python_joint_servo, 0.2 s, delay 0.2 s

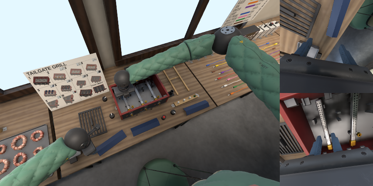R joints 82 18 -108 97 -100 71 82, 700 88 130, -1 0 -100, -1 -100 0, 28. L joints 76 73 -109 130 -116 69 -15, 502 360 131, 0 0 -100, -98 -21 0, 80. Torso joints 909. Base. Camera 330 186 905, 41 -23 -88, -41 -91 4
right.servo_j([1.435, 0.313, -1.888, 1.691, -1.753, 1.233, 1.436])
right.gripper.move(0.028)
left.servo_j([1.334, 1.277, -1.911, 2.277, -2.023, 1.196, -0.257])
left.gripper.move(0.080)
torso.move(0.909)
base.move(0.000, 0.000, 0.000)

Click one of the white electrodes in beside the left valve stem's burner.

right.servo_j([1.494, 0.466, -1.905, 1.903, -1.765, 1.248, 1.487])
right.gripper.move(0.036)
left.servo_j([1.334, 1.276, -1.911, 2.277, -2.024, 1.196, -0.256])
